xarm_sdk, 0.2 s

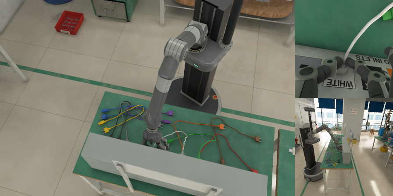R 711 172 864, 31 20 -93, -55 84 0, 3, tips 0 -14 175, 30 95 176, 0 11 178, -30 95 176. Base. Camera 1091 554 2471, -35 -35 -87, -64 77 -5
arm.set_servo_cartesian([711.2, 172.1, 864.3, -179.8, 21.8, -146.6])
arm.set_gripper_position(14)
arm.move_thumb(0.0, -14.4, 174.8)
arm.move_index(30.3, 94.6, 176.0)
arm.move_middle(0.0, 11.5, 177.6)
arm.move_ring(-30.3, 95.1, 175.8)
base.move(0.0, 0.0, 0.0)

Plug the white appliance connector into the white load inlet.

arm.set_servo_cartesian([710.4, 172.7, 864.1, -179.8, 22.0, -146.3])
arm.set_gripper_position(0)
arm.move_thumb(0.0, -5.4, 170.8)
arm.move_index(30.3, 114.6, 165.0)
arm.move_middle(0.0, -4.5, 169.6)
arm.move_ring(-30.3, 112.1, 166.8)
base.move(0.3, 0.0, 0.0)
